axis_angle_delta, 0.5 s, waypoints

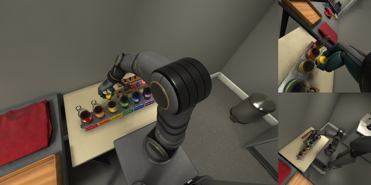R 373 130 213, 1 1 -100, 18 98 1, 20, tips 13 21 104, 18 55 105, 3 53 105. Base. Camera 1 128 733, 51 -24 -83, -43 -90 0

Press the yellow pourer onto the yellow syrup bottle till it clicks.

position: -0.1 0.0 0.2; rotation: -0.79 0.61 0.01 0.8; gripper: 0.6; thumb: 0.3 2.5 -0.8; index: -0.1 -1.6 -0.6; middle: 0.1 -0.8 -0.3
base: 0.0 0.0 0.0
